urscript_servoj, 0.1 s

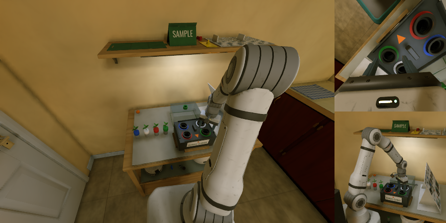R joints 22 19 122 0 39 12, 460 -159 163, 1 0 -100, 55 83 0, 68. Torso joints 533. Base. Camera 6 141 750, 73 -7 -68, -10 -100 0
servoj([0.3772, 0.3299, 2.1275, -0.0013, 0.6744, 0.2107])
rq_move(97)
set_torso([0.533])
set_base([0.000, 0.000, 0.0000])

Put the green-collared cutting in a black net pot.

servoj([0.2889, 0.2715, 2.0939, -0.0029, 0.7662, 0.3499])
